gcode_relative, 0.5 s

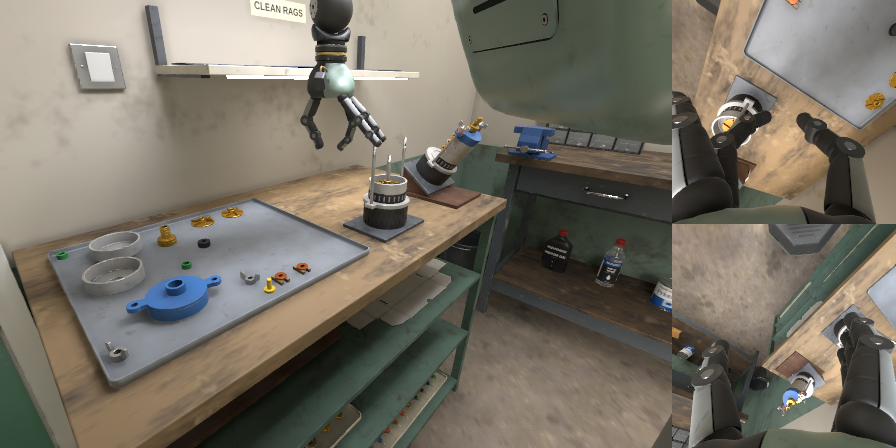R 449 -183 362, 0 0 -100, 0 100 0, 126, tips 0 -75 145, 23 74 147, 0 74 147, -23 74 147. L 547 218 220, 0 0 -100, 28 96 0, 29, tips 0 24 145, 23 -101 131, 0 -22 147, -23 -102 129. Base. Camera -153 219 343, 92 -2 -40, -2 -100 2

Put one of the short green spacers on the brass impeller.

T2 G91 G1 X-56.4 Y109.3 Z-56.6 A0.0 B0.0 C0.0 S28.6
